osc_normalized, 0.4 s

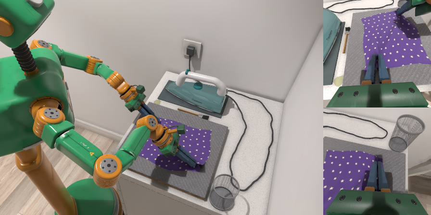R 476 -329 44, 57 -42 -71, -60 -80 0, 2. L 421 -105 44, 50 -52 -70, -72 -69 0, 7. Camera 199 -732 853, 25 63 -74, 93 -37 0

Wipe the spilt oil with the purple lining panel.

[0.001, 0.003, 0.001, 0.000, 0.000, 0.000, 1.00, 0.000, 0.000, 0.000, 0.000, 0.000, 0.000, 0.83]
